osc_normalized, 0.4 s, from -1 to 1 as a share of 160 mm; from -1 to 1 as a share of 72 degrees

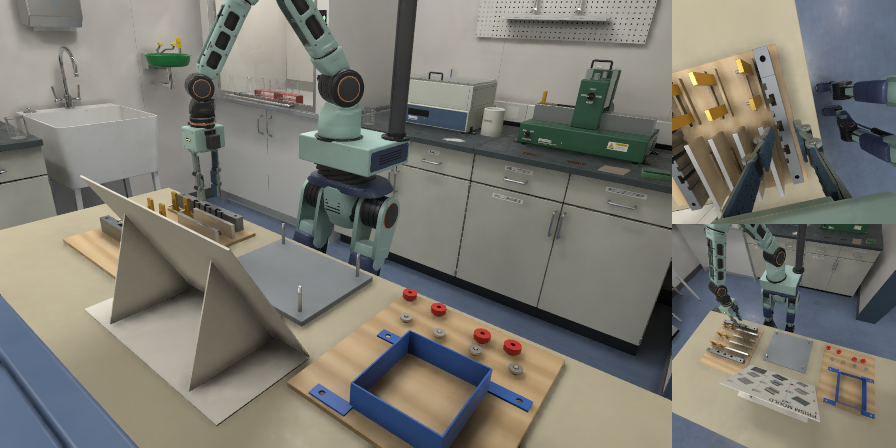R 398 -165 91, 0 0 -100, -100 -2 0, 35. Base. Camera 1093 862 521, -71 -58 -40, -64 77 3

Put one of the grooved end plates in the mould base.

[0.012, -0.002, -0.044, 0.000, 0.000, 0.000, 0.50, 0.000, 0.000, 0.000]
